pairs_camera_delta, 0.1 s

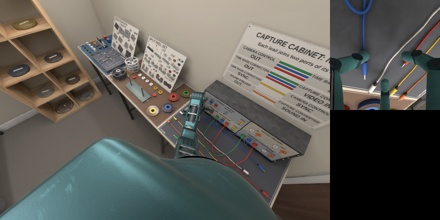R 190 55 835, -14 65 75, -72 45 -53, 70, tips 0 -43 151, 38 22 151, -38 22 151. Base. Camera 1614, 0 -55 -84

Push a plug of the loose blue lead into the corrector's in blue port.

position x=-17 y=-9 z=+8 rotation rx=-0.1 ry=-0.5 rz=+0.0 grip=+1 thumb thumb_x=+0 thumb_y=-2 thumb_z=+0 index index_x=+0 index_y=+0 index_z=+0 middle middle_x=+0 middle_y=+0 middle_z=+0 | base forward=+0 left=+0 turn_left=+0.0
